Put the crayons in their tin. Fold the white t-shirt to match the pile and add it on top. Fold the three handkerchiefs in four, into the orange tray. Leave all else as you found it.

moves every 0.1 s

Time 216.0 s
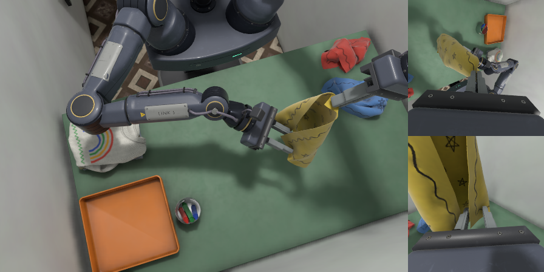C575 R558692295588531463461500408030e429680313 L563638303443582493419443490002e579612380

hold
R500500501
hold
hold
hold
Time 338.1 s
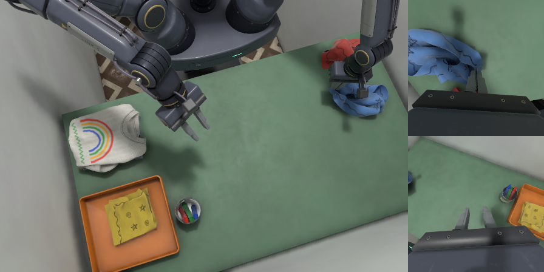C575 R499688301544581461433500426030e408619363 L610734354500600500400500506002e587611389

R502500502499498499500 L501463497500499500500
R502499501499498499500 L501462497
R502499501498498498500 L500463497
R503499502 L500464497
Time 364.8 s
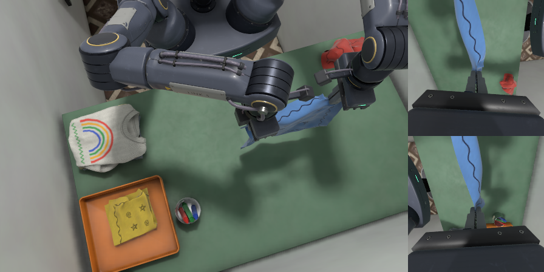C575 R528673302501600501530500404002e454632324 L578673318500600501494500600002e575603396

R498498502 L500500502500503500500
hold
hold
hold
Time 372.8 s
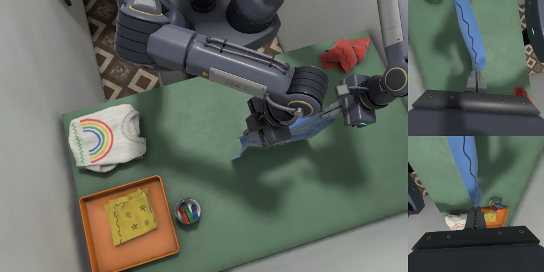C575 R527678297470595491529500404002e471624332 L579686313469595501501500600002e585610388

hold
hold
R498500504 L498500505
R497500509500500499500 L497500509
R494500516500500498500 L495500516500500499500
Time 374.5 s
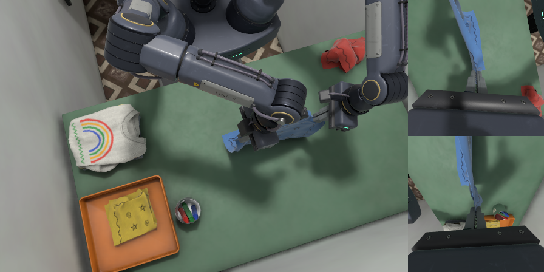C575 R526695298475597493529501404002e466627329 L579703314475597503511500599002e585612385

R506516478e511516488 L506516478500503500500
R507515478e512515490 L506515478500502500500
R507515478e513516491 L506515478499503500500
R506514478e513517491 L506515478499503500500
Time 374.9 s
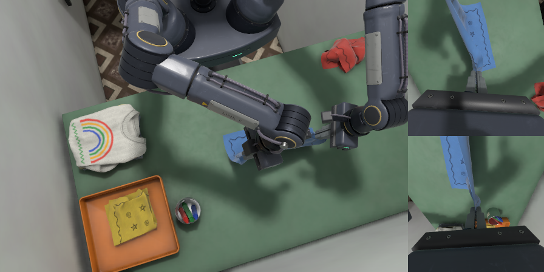C575 R529702288475597493529501404002e472634324 L582710304474597505515499599002e586619374

R506514477e514518492 L507514478500503500500
R506514477e515519492 L506513477500503500500
R507513477 L506513477499503499500
R506512478 L506512478499503499500
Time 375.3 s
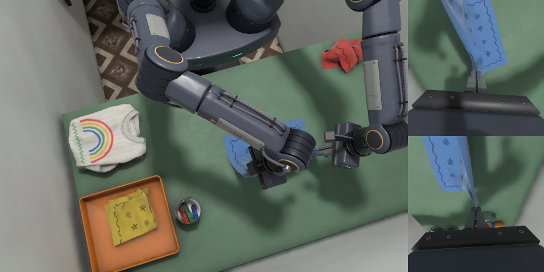C575 R532708277475597494529501404002e478642321 L585716294475597506520499598002e586629364

R505510482 L506510482500502500500
R503507487 L504507487500502500500
R502504492 L502504492
R500501496 L500502497
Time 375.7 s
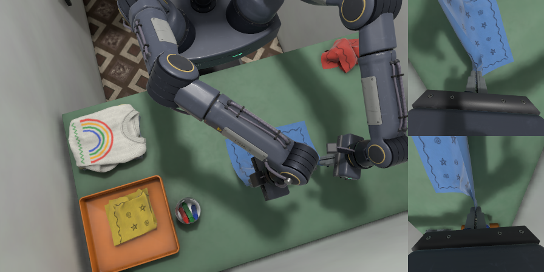C575 R534711272475597493529501404002e483647320 L587719288475597506522499597002e587637358

hold
L499499501
hold
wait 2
R499502503498500499500 L499501502
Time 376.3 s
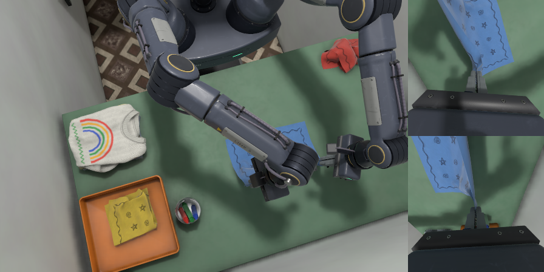C575 R534711272475597493529501404002e484647320 L587720288475597506522499597002e587637357

R498504504497500499500 L498503502499501499500
R496507506496500498500 L497507503499503498500
R495511508494500497500 L496509504499504497500
R494513511493500497500 L495511506499504497500
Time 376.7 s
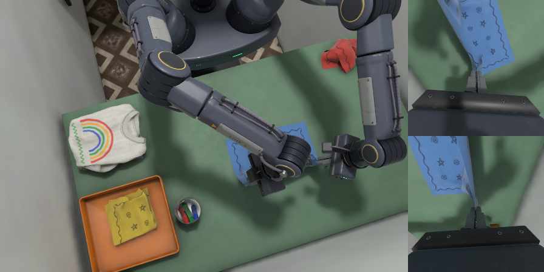C575 R533715274478597486529493405002e478644320 L586723289478597506526500597002e586636358

R494513513492500497500 L495510508499504497500
R495511516491500496500 L494509510499504497500
R494509518491499495500e483488504 L494507512499505496500
R494507518491499496500e485489505 L495505513499505496500
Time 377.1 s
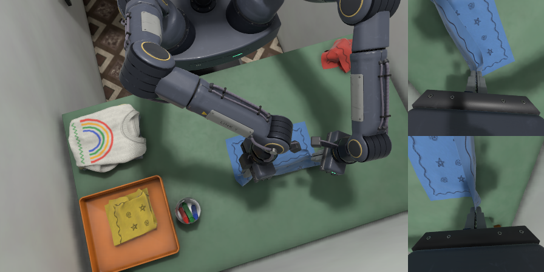C575 R530721280484595473529479407002e471638322 L584727293483598506532500595002e584633359

R494507519491500496500 L495504514499504497500
R495508519491500496500 L495504514498504497500
R495509518490499496500 L495506514498504497500
R495510517490499496500 L495507513499504497500
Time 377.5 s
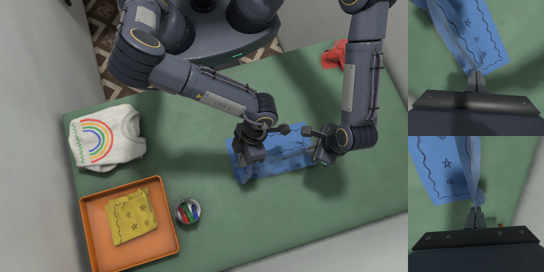C575 R528724287489592461528465410002e467632325 L582729298488599505538500593002e583629362

R495511517491500497500 L495508512499504497500
R496513516491500497500 L496508512499504497500
R496514516490500496500 L497508512499504497500
R496514516490499496500 L496509512498504497500
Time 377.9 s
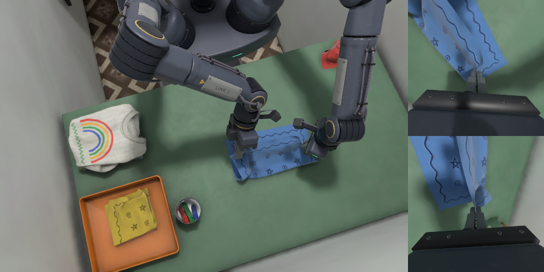C575 R526730295495584447526449418002e470629327 L580734304493600504544500590002e582627364

R496514515491500497500 L496510512498504497500
R496516514491500497500e515510495 L497511511499503497500
R496516513491500497500e516514493 L497511510499503497500
R497514512492500497500 L497510510498503497500
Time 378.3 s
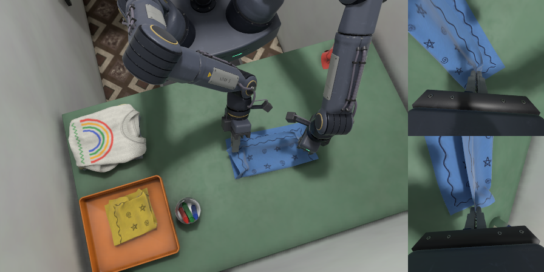C575 R524737301499576435523437426002e476633326 L579739308498600502548499587002e580625364

R498512511492500497500 L498509509498503498500
R498508508494500498500 L498506506499502499500
R499505505497500499500 L498503504500501499500
L499501503
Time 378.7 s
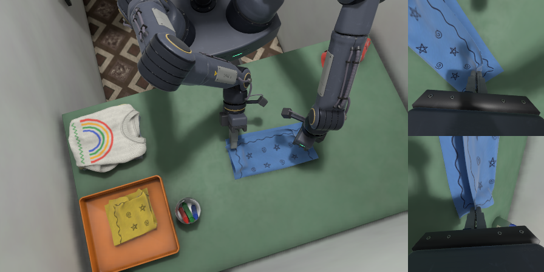C575 R524742304502571429521430431002e482637325 L578742311500600500551500586002e579625364

R499500501
hold
L499499500
hold
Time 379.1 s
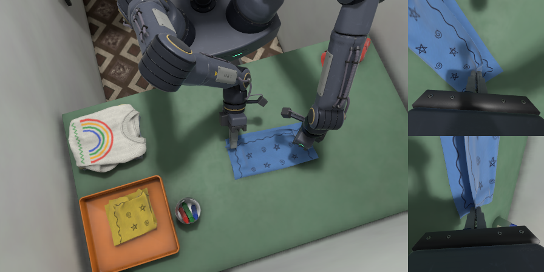C575 R524742304502570429521430431002e482637325 L578742311500600500551500586002e579625364

hold
hold
R499500502 L500500502
L500500503
R499501503 L501500505
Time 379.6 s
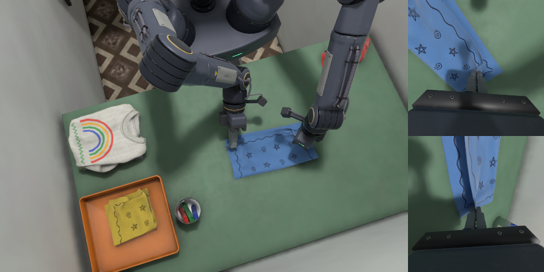C575 R524742305501570429521430431002e482638325 L578743312500600500551500586002e579625364

R498501505 L502501506
R498501505 L502502506
R499502504 L501503505
R499503503 L500505503
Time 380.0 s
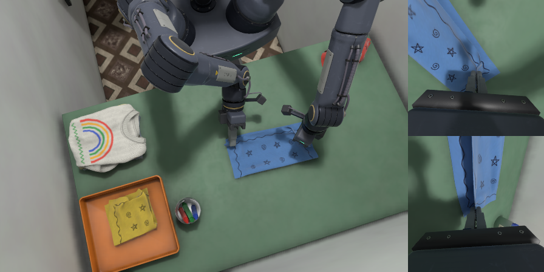C575 R523743307502570429521430431002e483638324 L579744314500600500551500586002e580625364

R499504502 L499507501
R499504501 L499507500
R499503500 L499506499
L499504499
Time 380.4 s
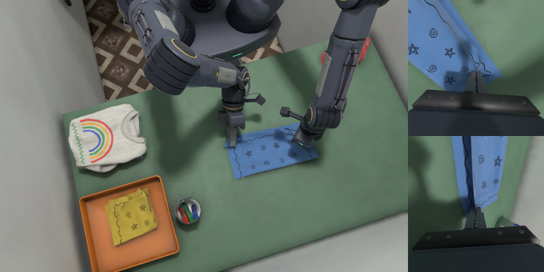C575 R523745307501571429521431431002e484640324 L578747314500600501551499586002e580627362

L499502499
R500500501 L499501500
hold
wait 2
L500501502500500500516
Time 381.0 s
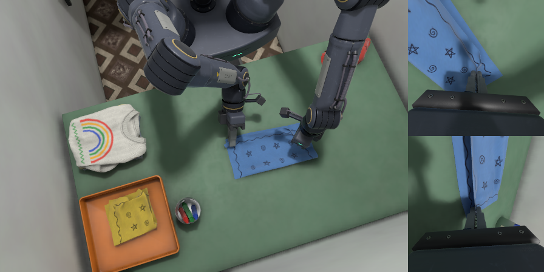C575 R523745307501571429521431431002e484640324 L578747313500600500551499586002e580627362

L501501504
L502501505
L503501506
hold
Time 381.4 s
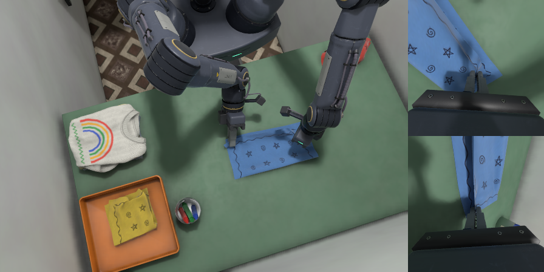C575 R523745307501571429521431431002e484640324 L579747314500600500551500586013e580627363

hold
hold
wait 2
L501501503500500500516
L502501505
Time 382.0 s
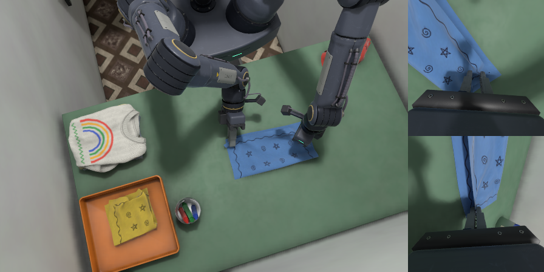C575 R523745307501571429521431431002e484640324 L580747315500600500551500586018e581626363

L502501506
L502501506
hold
hold
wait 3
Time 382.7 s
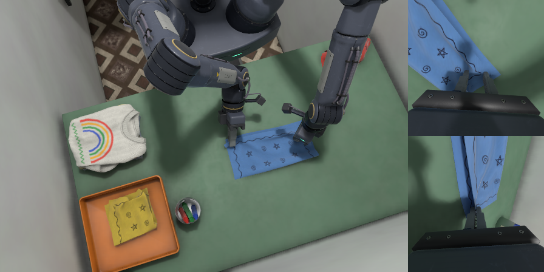C575 R523745307501571429521431431002e484640324 L580747316500600500551500586033e581626364

L501501504500500500517
L502501505
L503501506
L503501506
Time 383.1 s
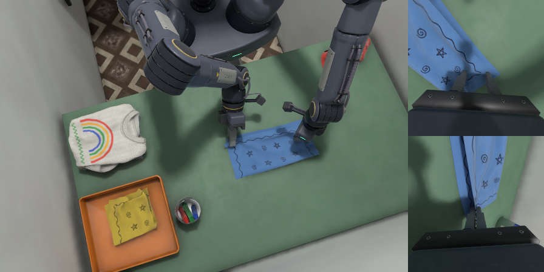C575 R523745307502571429521431431002e484640324 L581747318500600500551500586049e582625364

hold
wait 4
R499499500499500500512
hold
hold
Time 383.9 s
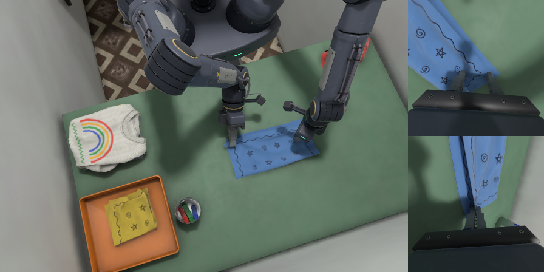C575 R523745307502570429521430432002e484640324 L581747318500600500551500586050e582625365

hold
R499502503501500500500
hold
hold
hold
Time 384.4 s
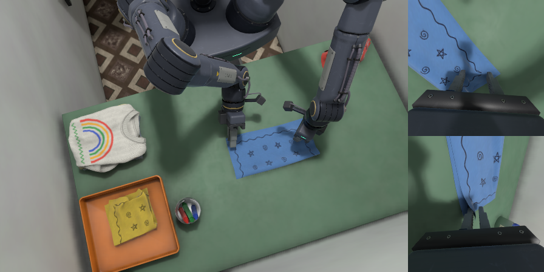C575 R523744306502570428521430432012e484640324 L581747318500600500551500586050e582625365

R495501502
R490499503502500500500 L500499502e496500499
R483493503504502499500 L500493502
R479487503506503498500 L500486502
